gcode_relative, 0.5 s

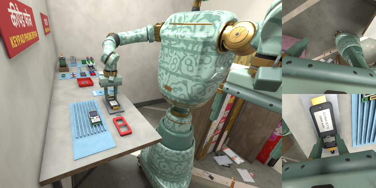R 441 -124 34, 0 0 -100, 100 -5 0, 37. L 341 427 198, 0 0 -100, 0 -100 0, 110. Base. Camera 650 499 373, -49 -76 -43, -86 51 8

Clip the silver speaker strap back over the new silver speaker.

T1 G91 G1 X-0.9 Y0.4 Z7.3 A0.0 B0.0 C0.0 S36.6
